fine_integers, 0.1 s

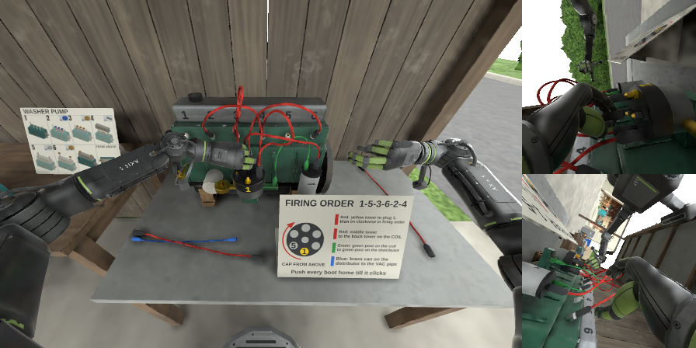R 535 -286 384, 65 75 -14, -74 66 14, 68, tips 15 5 125, 24 88 125, 6 89 125, -10 40 66, -21 39 60. L 575 46 321, 68 -48 -55, 49 86 -15, 12, tips 13 -32 124, 24 -59 126, 6 -60 125, -10 -43 56, -22 -42 51. Base. Head 0 41. Camera 108 -1 677, 75 0 -66, 0 -100 0
53456,-28624,38410,-6201,16605,7389,6838,1481,525,12459,2423,8838,12527,619,8888,12489,-981,3988,6595,-2148,3875,5984,57470,4571,32103,4790,21342,-4568,1196,1347,-3231,12428,2449,-5866,12586,560,-5987,12547,-1022,-4265,5601,-2215,-4177,5102,0,0,0,-2,7204

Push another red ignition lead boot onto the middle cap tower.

53437,-28611,38425,-6203,16605,7386,6853,1429,504,12438,2399,8927,12524,616,8893,12484,-986,4036,6568,-2125,3870,5990,57372,4688,31796,4807,21340,-4580,0,1815,-6288,11146,2082,-4233,11941,527,-4567,11843,-1033,-4286,5585,-2185,-4175,5092,8,15,-1,-2,7207
